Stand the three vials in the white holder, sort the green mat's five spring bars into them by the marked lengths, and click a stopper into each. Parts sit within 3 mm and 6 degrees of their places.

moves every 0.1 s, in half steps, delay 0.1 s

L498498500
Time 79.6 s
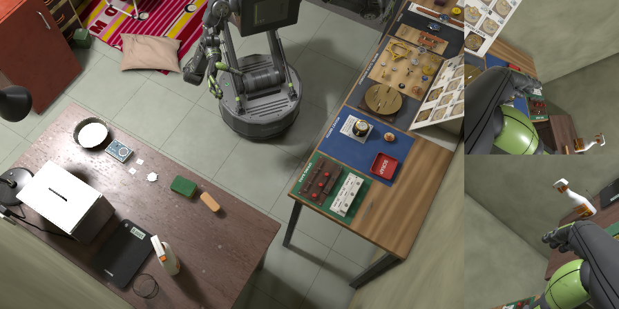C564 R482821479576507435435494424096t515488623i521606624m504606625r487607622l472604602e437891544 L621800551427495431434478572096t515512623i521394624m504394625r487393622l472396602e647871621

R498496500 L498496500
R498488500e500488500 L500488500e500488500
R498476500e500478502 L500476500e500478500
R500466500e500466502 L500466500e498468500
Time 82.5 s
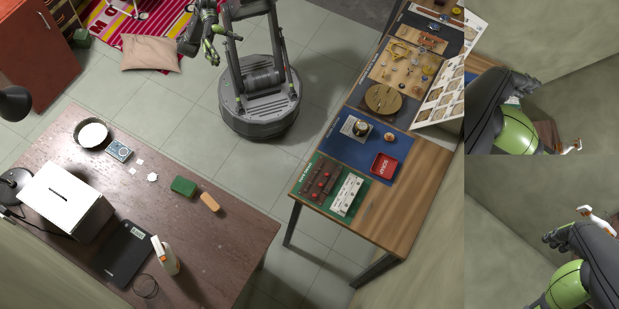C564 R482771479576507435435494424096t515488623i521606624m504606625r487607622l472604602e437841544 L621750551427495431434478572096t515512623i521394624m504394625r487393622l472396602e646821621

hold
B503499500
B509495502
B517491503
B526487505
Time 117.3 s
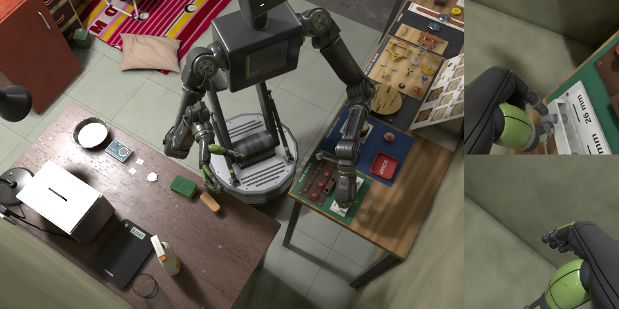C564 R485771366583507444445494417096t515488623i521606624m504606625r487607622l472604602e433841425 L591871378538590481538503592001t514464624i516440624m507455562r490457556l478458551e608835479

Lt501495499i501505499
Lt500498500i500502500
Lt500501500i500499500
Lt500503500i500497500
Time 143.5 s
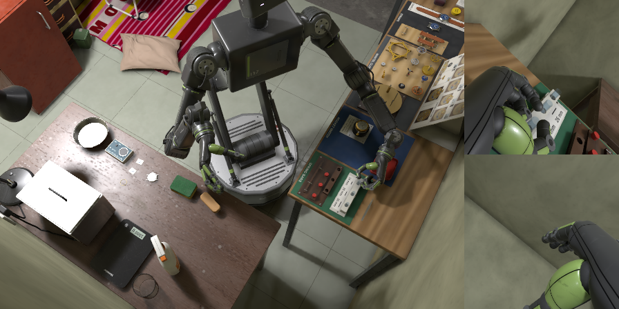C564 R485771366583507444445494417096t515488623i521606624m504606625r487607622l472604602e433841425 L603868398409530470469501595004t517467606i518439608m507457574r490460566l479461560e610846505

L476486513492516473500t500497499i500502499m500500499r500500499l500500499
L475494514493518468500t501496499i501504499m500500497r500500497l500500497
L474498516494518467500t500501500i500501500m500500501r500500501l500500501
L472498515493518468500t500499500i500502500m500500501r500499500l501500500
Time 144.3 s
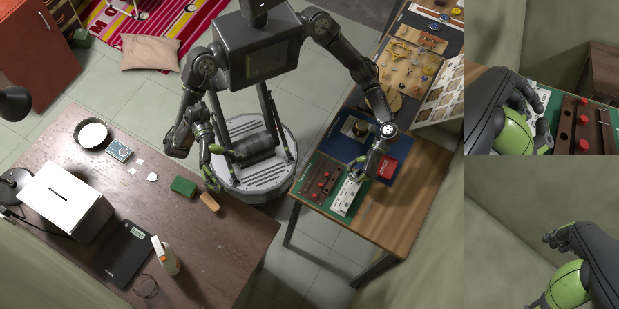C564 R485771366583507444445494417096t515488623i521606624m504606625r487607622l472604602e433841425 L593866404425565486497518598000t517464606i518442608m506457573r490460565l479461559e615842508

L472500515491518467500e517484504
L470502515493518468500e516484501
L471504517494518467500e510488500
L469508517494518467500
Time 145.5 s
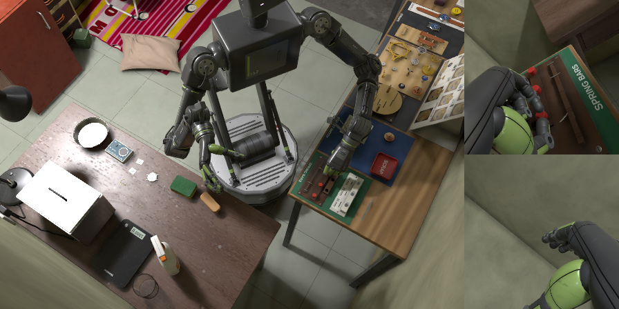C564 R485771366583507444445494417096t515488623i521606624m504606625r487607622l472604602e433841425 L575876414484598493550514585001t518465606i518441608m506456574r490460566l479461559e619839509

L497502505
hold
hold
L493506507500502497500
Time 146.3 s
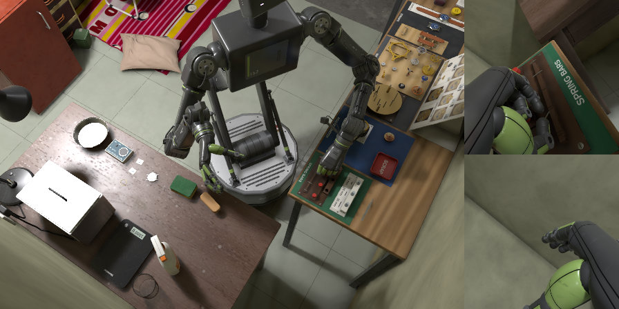C564 R485771366583507444445494417096t515488623i521606624m504606625r487607622l472604602e433841425 L573881416489599492555513583001t518465606i518441608m506456574r490460566l479461559e618840510

hold
hold
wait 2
L502502501
L502504501
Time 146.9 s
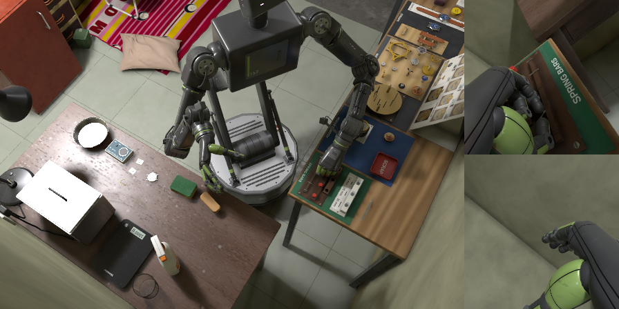C564 R485771366583507444445494417096t515488623i521606624m504606625r487607622l472604602e433841425 L573882417490599492555512583001t518465606i518441608m506456574r490460566l479461559e618841510

L499504502
L499502502t500496500i501505500
hold
Li500505500
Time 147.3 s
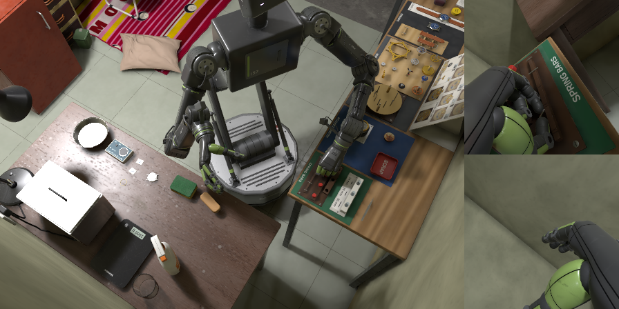C564 R485771366583507444445494417096t515488623i521606624m504606625r487607622l472604602e433841425 L573883417490599492555512583000t517463606i519443608m506456574r490460566l479461559e617841510

L499502502i500505500
Lt500498501
Lt500501500i500501499
L500504503t501499499i501502498m500500498r500500499l500500499
Lt501497497i501505496m500500497r500500497l501500497
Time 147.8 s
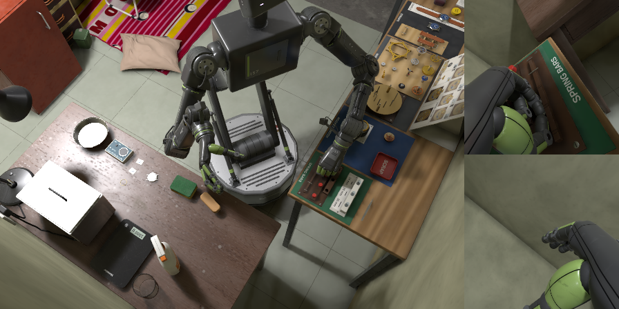C564 R485771366583507444445494417096t515488623i521606624m504606625r487607622l472604602e433841425 L573883416490599492555512583000t517461606i519447608m506456574r490460566l479461559e617841510

Lt501496498
Lm500500497r500500497
Lm500500497r500500497l501500498
Lm500500497l500500498
Lm500500497r500500497l500500498
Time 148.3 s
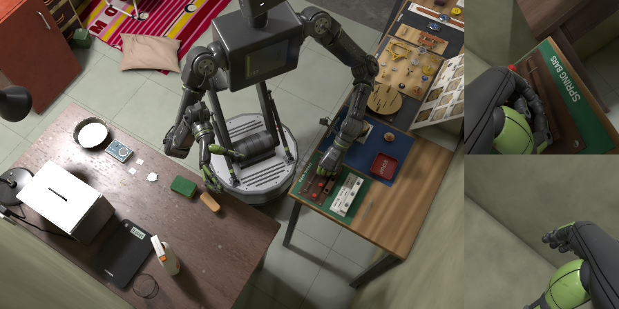C564 R485771366583507444445494417096t515488623i521606624m504606625r487607622l472604602e433841425 L573883416490599492555512583000t518460604i519448607m507456570r490460561l479461556e617841510

L499494502m500500497r500500497l500500498
L500486503
L503476500i500504499m500500497r500499498l500499498
L511470495497500500500t500499500i500502500m500500497
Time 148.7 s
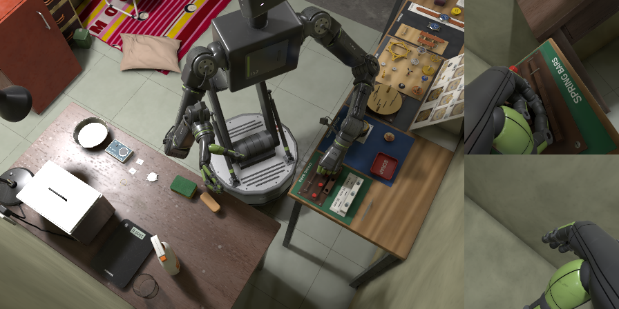C564 R485771366583507444445494417096t515488623i521606624m504606625r487607622l472604602e433841425 L573881417490599492555512583000t518460605i519448607m507456567r491460558l479461553e618841510

L512474494i500503499r499498499l500499499
L507486497t500497499l500499500
Lr499498500
Lr500499500
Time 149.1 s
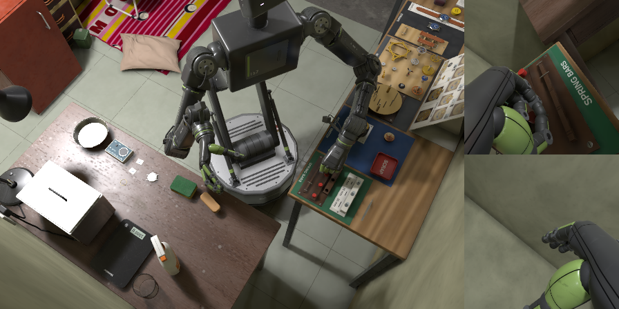C564 R485771366583507444445494417096t515488623i521606624m504606625r487607622l472604602e433841425 L574877415489599491555513583000t518460606i519449607m507456564r490458557l478459552e619839509

Li501503498
L501492498501498506500i501504498l500500499
L503482495504494512500t501496498m500499500r500499499
L508472489505488521500t500496498
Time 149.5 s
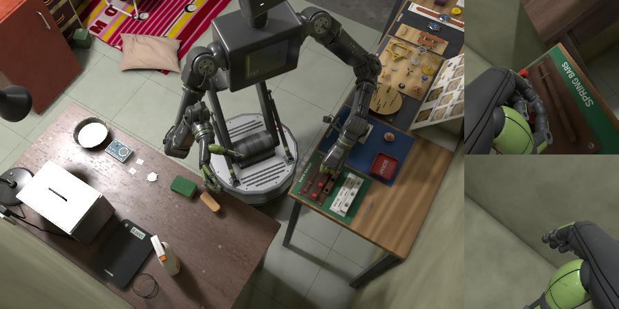C564 R485771366583507444445494417096t515488623i521606624m504606625r487607622l472604602e433841425 L575876415485599492553515584000t518460606i520449608m507456564r490458557l478459552e619839509

L513468485506484526500m500499499
L517468483505482531500t500495498r500500499l500499499
L518472481506482533500
L519480479509482533500i501505497
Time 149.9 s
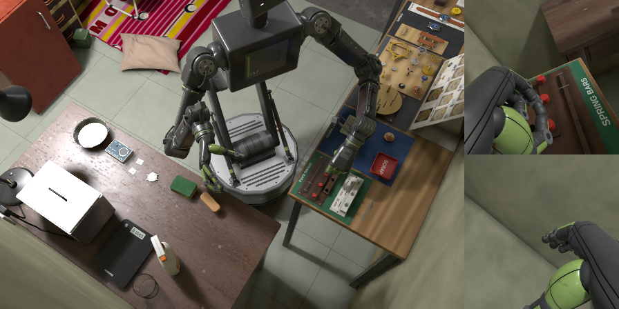C564 R485771366583507444445494417096t515488623i521606624m504606625r487607622l472604602e433841425 L577870411468594493540520589000t518460606i520449608m507455563r490457556l478458551e619838509

L522486476509480533500
L524490476507480532500t501495497
L524494476507482532500
L524496476507482532500
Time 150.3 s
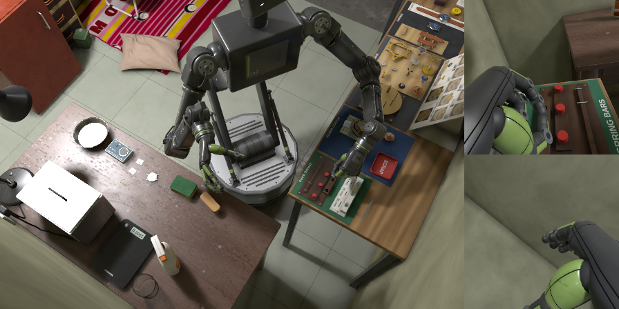C564 R485771366583507444445494417096t515488623i521606624m504606625r487607622l472604602e433841425 L582867405444583492519522596000t518460606i520449608m507455563r490457556l478458551e617840506

L524496476507480532500t501494497i500506496
L526498477507480532500
L524498476507482532500
L524498476506482533500
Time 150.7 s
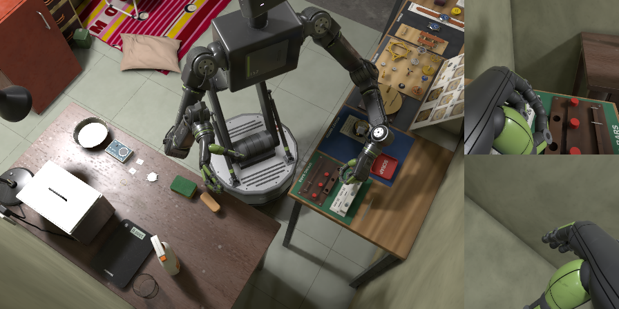C564 R485771366583507444445494417096t515488623i521606624m504606625r487607622l472604602e433841425 L586866400429569488503520598000t517460606i519449608m507455563r490457556l478458551e615842505

L524496476506480533500
L523498477507480532500
L523498477507480532500
L524498476507482532500
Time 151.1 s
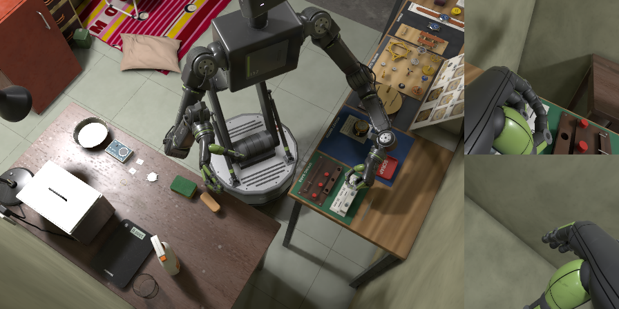C564 R485771366583507444445494417096t515488623i521606624m504606625r487607622l472604602e433841425 L591865394415548479483512598000t517460606i519449608m507455563r490457556l478458551e610845500

L523500474507482532500
L519508477508484527500
L514516480505486521500
L508514486502490514500
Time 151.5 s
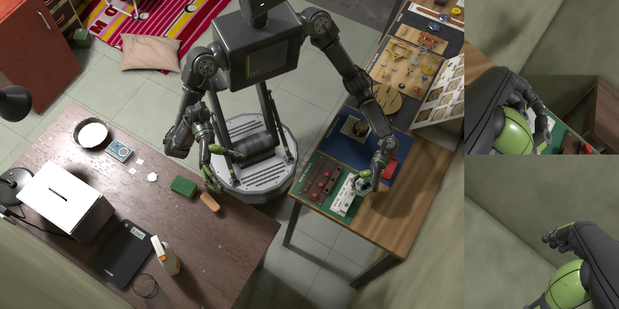C564 R485771366583507444445494417096t515488623i521606624m504606625r487607622l472604602e433841425 L595866388410531471470502595000t517460606i519449608m507455563r490457556l478458551e607846496

hold
hold
hold
hold
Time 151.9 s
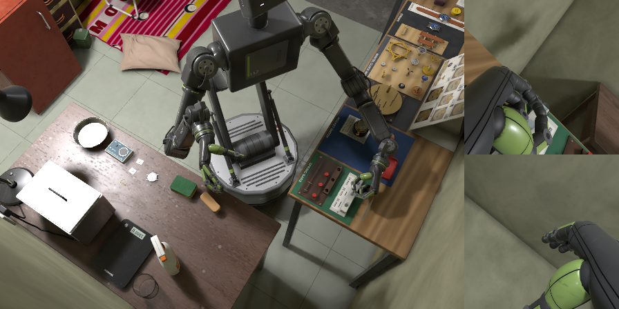C564 R485771366583507444445494417096t515488623i521606624m504606625r487607622l472604602e433841425 L596867387409529469468501595000t517460606i519449608m507455563r490457556l478458551e606846495

L503508502
L507514505
L505510503
Lt501495497i501505497
Lt500498499i500502499
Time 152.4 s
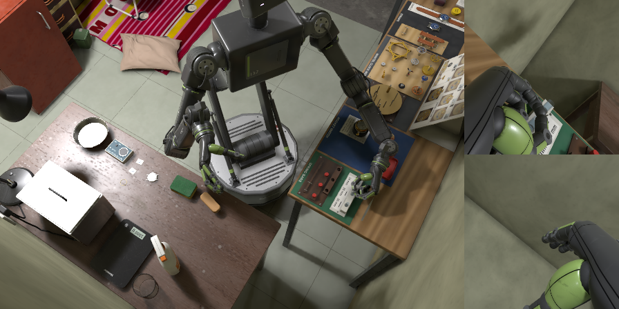C564 R485771366583507444445494417096t515488623i521606624m504606625r487607622l472604602e433841425 L597869387409529469468501595000t517460606i519449608m507455563r490457556l478458551e605847494

L499496502t500501500i500499500
Lt500504500i500497500
Lt500506500i499494500
Lt500507500i499490500m500502503r500500503l501502503
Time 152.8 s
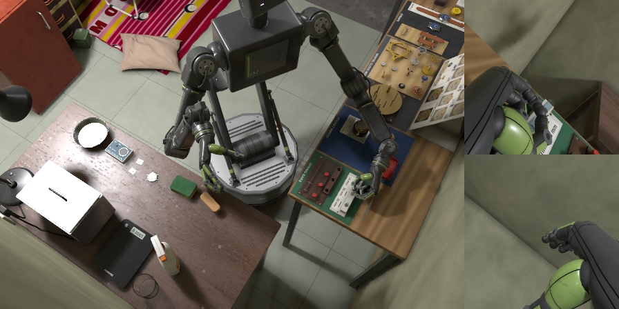C564 R485771366583507444445494417096t515488623i521606624m504606625r487607622l472604602e433841425 L597869387409529469468501595000t517462606i519447608m507455563r490457556l478458551e605847494

Lt500504500m500501506r500501504l500501504
Li499496500r500502507l501502506
Li500499500m500500506l500501503
Lm499500506r500500503l501502503
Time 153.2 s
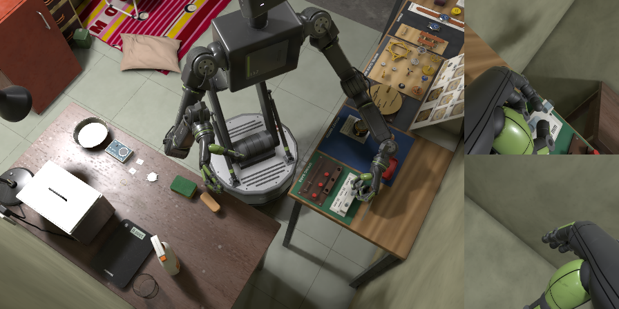C564 R485771366583507444445494417096t515488623i521606624m504606625r487607622l472604602e433841425 L597869387409529469468501595005t517467606i518439608m507456568r490459561l478460556e605847494

Lm499500502r500500502l501501503
Lm500500502r500500502
Lm500500502
Lm500500502r500500502
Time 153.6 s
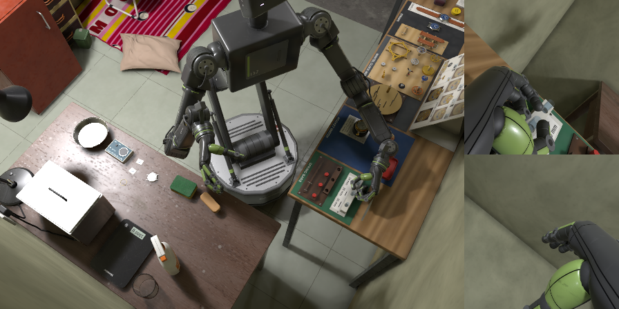C564 R485771366583507444445494417096t515488623i521606624m504606625r487607622l472604602e433841425 L597869387409529469468501595004t517467606i518439608m506456572r490459565l479461559e605847494

Lr500501501
L499494502i500501500
L494478505500502497500t500497499i500503499m500500499r500500499
L486466510500506490500t500498500i500502500m500500501r500500501
L478474511498510479500i500502499m501500500r499500500
